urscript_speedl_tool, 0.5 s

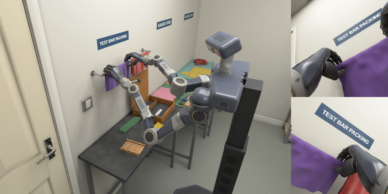R -129 498 1436, -72 64 26, -56 -77 32, 23, tips 15 28 124, 21 66 125, 4 67 125, -13 67 122, -28 68 109. L -236 500 1251, -75 26 61, 22 97 -13, 24, tips 15 -27 124, 21 -66 125, 4 -66 125, -13 -66 122, -28 -68 109. Base. Camera 1831, 1 48 88, 100 -1 0

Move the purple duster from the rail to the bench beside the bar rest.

speedl(in_tool([0.000, 0.000, 0.000, 0.00, 0.00, 0.00]), a=5) # right
rq_move(254) # right
set_thumb([0.000, 0.007, 0.002]) # right
set_index([0.000, -0.010, -0.001]) # right
set_middle([0.000, -0.001, 0.000]) # right
set_ring([0.000, -0.013, -0.001]) # right
set_little([0.000, -0.012, 0.000]) # right
speedl(in_tool([0.000, 0.000, 0.000, 0.00, 0.00, 0.00]), a=5) # left
rq_move(253) # left
set_thumb([0.000, -0.010, 0.000]) # left
set_index([0.000, 0.008, 0.000]) # left
set_middle([0.000, 0.011, 0.001]) # left
set_ring([0.002, 0.002, -0.001]) # left
set_little([0.000, 0.012, 0.000]) # left
set_base([0.000, 0.000, 0.000])
